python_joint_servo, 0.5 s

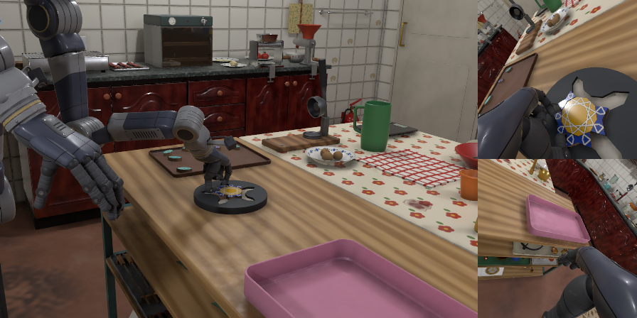R joints 37 16 7 129 26 -115 -27, 352 -346 211, 0 0 -100, 100 0 0, 96, tips 15 -12 123, 21 106 124, 4 106 125, -13 107 122, -28 104 102. L joints -19 16 7 82 -38 -89 75, 491 222 13, 0 0 -100, -42 -91 0, 19, tips 17 -23 107, 17 -69 107, 6 -44 64, -10 -42 57, -22 -41 52. Torso joints 583. Base. Camera 635 -970 497, -7 95 -31, 100 8 2
right.servo_j([0.651, 0.286, 0.123, 2.259, 0.447, -2.013, -0.473])
right.gripper.move(0.096)
right.move_thumb(0.015, -0.012, 0.123)
right.move_index(0.021, 0.106, 0.124)
right.move_middle(0.004, 0.106, 0.125)
right.move_ring(-0.013, 0.107, 0.122)
right.move_little(-0.028, 0.104, 0.102)
left.servo_j([-0.333, 0.282, 0.122, 1.431, -0.661, -1.548, 1.315])
left.gripper.move(0.019)
left.move_thumb(0.017, -0.023, 0.107)
left.move_index(0.017, -0.069, 0.107)
left.move_middle(0.006, -0.044, 0.064)
left.move_ring(-0.010, -0.042, 0.057)
left.move_little(-0.022, -0.041, 0.052)
torso.move(0.583)
base.move(0.000, 0.000, 0.000)

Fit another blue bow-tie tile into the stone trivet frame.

right.servo_j([0.651, 0.287, 0.122, 2.259, 0.446, -2.013, -0.472])
left.servo_j([-0.332, 0.283, 0.123, 1.428, -0.660, -1.548, 1.315])
left.gripper.move(0.025)
left.move_thumb(0.016, -0.019, 0.107)
left.move_index(0.016, -0.073, 0.108)
left.move_middle(0.006, -0.044, 0.065)
left.move_ring(-0.010, -0.041, 0.058)
left.move_little(-0.021, -0.041, 0.052)
